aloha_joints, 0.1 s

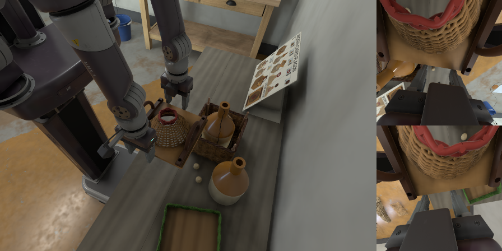R joints -9 36 13 118 -3 14 -75, 387 -140 241, -2 -1 -100, 100 -7 -2, 55. L joints -17 32 23 105 -2 20 -75, 402 87 242, -1 1 -100, -100 7 1, 54. Torso joints 891. Base. Camera 603 -359 766, -19 56 -80, 93 38 4
[-0.299, 0.565, 0.402, 1.840, -0.036, 0.346, -1.305, 0.58, -0.156, 0.629, 0.225, 2.055, -0.047, 0.249, -1.304, 0.58, 0.891, 0.000, 0.000, 0.000]

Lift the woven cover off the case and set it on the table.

[-0.332, 0.597, 0.425, 1.832, 0.009, 0.285, -1.320, 0.58, -0.139, 0.661, 0.252, 2.056, -0.012, 0.183, -1.361, 0.58, 0.891, 0.000, 0.000, 0.000]
